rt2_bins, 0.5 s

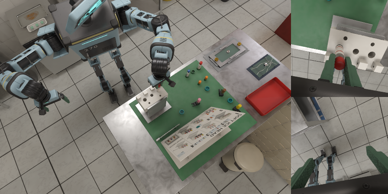R 482 -329 279, 0 0 -100, 0 -100 0, 110. L 609 234 273, -1 -1 -100, 18 -98 1, 19. Base. Camera 1001 43 1180, -37 10 -93, 40 92 -6

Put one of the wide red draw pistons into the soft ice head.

0 128 128 128 128 128 128 0 128 128 120 128 128 128 255 128 128 128
